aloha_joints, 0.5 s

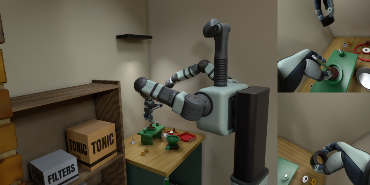R joints 126 15 27 76 15 -15 -9, 668 -134 242, -1 27 -96, 100 1 -1, 45, tips 14 12 104, 20 69 105, 5 70 105, -8 36 47. L joints 111 15 51 88 27 6 -22, 589 -1 152, -6 -27 -96, -97 24 -1, 19, tips 12 -17 104, 13 -62 105, 5 -36 63, -8 -34 55. Torso joints 760. Base. Camera -462 957 639, 76 -62 -18, -64 -77 -5
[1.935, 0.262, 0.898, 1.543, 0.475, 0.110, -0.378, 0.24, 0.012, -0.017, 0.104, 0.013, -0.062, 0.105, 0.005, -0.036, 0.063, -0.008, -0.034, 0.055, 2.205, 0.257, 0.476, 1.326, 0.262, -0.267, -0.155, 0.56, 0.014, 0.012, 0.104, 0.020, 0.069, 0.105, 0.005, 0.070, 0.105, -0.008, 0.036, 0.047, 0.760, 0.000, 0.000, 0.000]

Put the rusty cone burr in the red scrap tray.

[1.896, 0.259, 0.876, 1.529, 0.438, 0.127, -0.404, 0.24, 0.013, -0.018, 0.104, 0.013, -0.062, 0.105, 0.005, -0.036, 0.063, -0.008, -0.034, 0.056, 2.206, 0.257, 0.476, 1.327, 0.262, -0.267, -0.155, 0.37, 0.016, 0.033, 0.100, 0.019, 0.056, 0.103, 0.005, 0.063, 0.103, -0.008, 0.036, 0.047, 0.760, 0.000, 0.000, 0.000]
